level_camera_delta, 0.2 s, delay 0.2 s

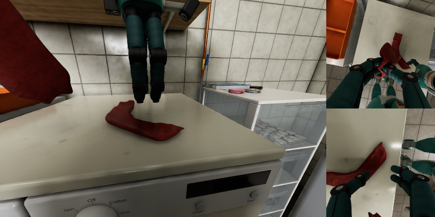R -30 25 186, 1 100 0, 25 0 -97, 45, tips 0 -32 146, 12 31 147, -12 30 146. L -225 -187 169, -5 94 33, 94 -6 33, 0, tips 0 9 145, 12 -3 147, -12 -3 146. Base. Head -10 18. Camera 119, 0 31 95, 100 0 0

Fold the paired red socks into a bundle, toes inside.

R500500500500500500499t500500500i500499500m500500500 L500500500t500474484i500524486m500519489
